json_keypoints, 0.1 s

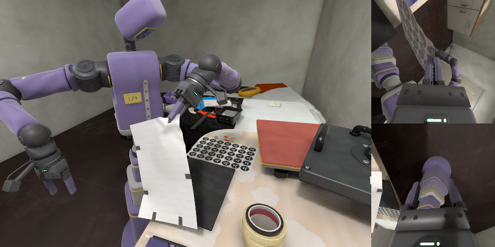R 280 -283 118, 11 10 -99, -49 -86 -14, 56. L 367 47 324, 22 -71 -66, 20 -63 75, 2. Camera 813 -92 519, -85 33 -42, 37 93 -3
{"right": {"points": [267.3, -294.9, 236.8, 298.7, -250.5, 123.2, 261.3, -316.1, 112.8]}, "left": {"points": [340.8, 132.2, 403.5, 369.1, 39.7, 331.8, 364.9, 53.3, 315.7]}}

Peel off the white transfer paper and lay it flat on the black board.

{"right": {"points": [267.3, -294.9, 236.5, 298.6, -250.6, 122.9, 261.3, -316.2, 112.6]}, "left": {"points": [327.5, 179.5, 393.9, 354.7, 87.8, 320.7, 350.8, 100.7, 305.9]}}
